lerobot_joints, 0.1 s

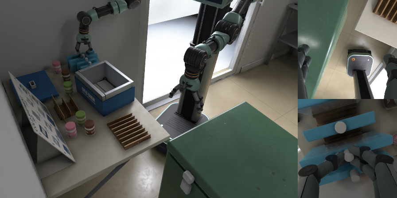R joints 29 33 46 31 -72 9, 537 -553 957, 13 -2 -99, 84 -53 13, 6, tips 0 -13 145, 12 10 146, -12 11 146. L joints 50 0 47 0 -98 90, 657 237 1086, 0 0 -100, 0 -100 0, 126, tips 0 75 145, 12 -74 147, -12 -74 147. Torso joints 942. Base. Camera 1440 533 1806, -64 -40 -66, -58 81 7
{"right_j1.pos": 28.7, "right_j2.pos": 33.3, "right_j3.pos": 45.7, "right_j4.pos": 31.1, "right_j5.pos": -72.5, "right_j6.pos": 8.7, "right_grip.pos": 5, "right_thumb_x.pos": 0.0, "right_thumb_y.pos": -12.6, "right_thumb_z.pos": 144.6, "right_index_x.pos": 11.5, "right_index_y.pos": 10.4, "right_index_z.pos": 146.2, "right_middle_x.pos": -11.5, "right_middle_y.pos": 11.2, "right_middle_z.pos": 146.0, "left_j1.pos": 50.4, "left_j2.pos": 0.0, "left_j3.pos": 47.3, "left_j4.pos": 0.0, "left_j5.pos": -97.6, "left_j6.pos": 90.0, "left_grip.pos": 100, "left_thumb_x.pos": 0.0, "left_thumb_y.pos": 75.1, "left_thumb_z.pos": 145.5, "left_index_x.pos": 11.5, "left_index_y.pos": -74.1, "left_index_z.pos": 146.5, "left_middle_x.pos": -11.5, "left_middle_y.pos": -74.1, "left_middle_z.pos": 146.5, "t1.pos": 942.2, "forward.pos": 0.0, "left.pos": 0.0, "turn_left.pos": 0.0}

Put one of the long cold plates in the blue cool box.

{"right_j1.pos": 26.3, "right_j2.pos": 35.3, "right_j3.pos": 53.3, "right_j4.pos": 32.7, "right_j5.pos": -77.3, "right_j6.pos": 11.5, "right_grip.pos": 0, "right_thumb_x.pos": 0.0, "right_thumb_y.pos": -4.0, "right_thumb_z.pos": 141.0, "right_index_x.pos": 11.5, "right_index_y.pos": 3.2, "right_index_z.pos": 143.4, "right_middle_x.pos": -11.5, "right_middle_y.pos": 4.7, "right_middle_z.pos": 143.4, "left_j1.pos": 50.1, "left_j2.pos": 0.1, "left_j3.pos": 47.8, "left_j4.pos": 0.0, "left_j5.pos": -97.8, "left_j6.pos": 89.9, "left_grip.pos": 100, "left_thumb_x.pos": 0.0, "left_thumb_y.pos": 75.2, "left_thumb_z.pos": 145.4, "left_index_x.pos": 11.5, "left_index_y.pos": -74.1, "left_index_z.pos": 146.5, "left_middle_x.pos": -11.5, "left_middle_y.pos": -74.1, "left_middle_z.pos": 146.5, "t1.pos": 942.4, "forward.pos": 0.1, "left.pos": -0.1, "turn_left.pos": 0.0}
